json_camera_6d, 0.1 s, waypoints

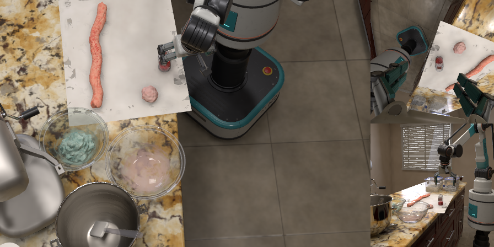R -2 -204 1579, -14 5 99, -96 22 -15, 117. Camera 1537, 4 -42 -91
{"arm": {"position": [-0.002, -0.204, 1.579], "rotation": [0.226, 0.974, -0.020, -0.964, 0.221, -0.149], "gripper": 0.117}}

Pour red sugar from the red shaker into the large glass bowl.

{"arm": {"position": [0.003, -0.200, 1.588], "rotation": [0.336, 0.939, 0.073, -0.918, 0.344, -0.198], "gripper": 0.114}}
